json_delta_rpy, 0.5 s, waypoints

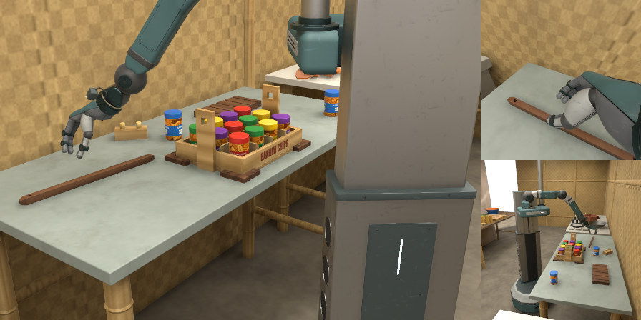R 190 714 99, -33 31 -89, 69 72 -1, 41, tips 15 19 125, 21 75 126, 4 75 125. Base. Camera -1075 340 572, 93 -3 -37, -3 -100 -1

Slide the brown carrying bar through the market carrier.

{"arm": {"position": {"x": 2.1, "y": 4.0, "z": -36.4}, "rotation": {"roll": 0.8, "pitch": 0.1, "yaw": -0.4}, "grip": 0.45, "thumb": {"thumb_x": 0.1, "thumb_y": -1.4, "thumb_z": 0.3}, "index": {"index_x": 0.0, "index_y": 1.0, "index_z": 0.2}, "middle": {"middle_x": 0.0, "middle_y": 0.1, "middle_z": 0.3}}, "base": {"forward": -0.1, "left": 0.0, "turn_left": 0.0}}
